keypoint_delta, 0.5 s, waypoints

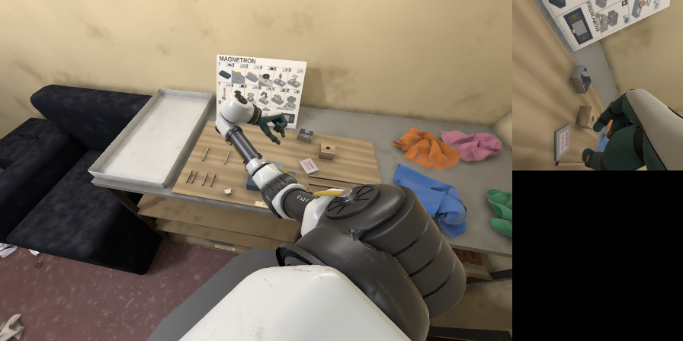R 91 526 548, 57 74 -35, 52 0 86, 14, tips 15 27 125, 15 67 125, 7 44 74, -10 40 66, -21 39 59. Base. Head -41 53. Camera 676, 0 80 60, 100 0 0

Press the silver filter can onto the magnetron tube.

R498499499502500504497500496t500500500i500500500m500500500r500500499l501500500 B498489503 E500500
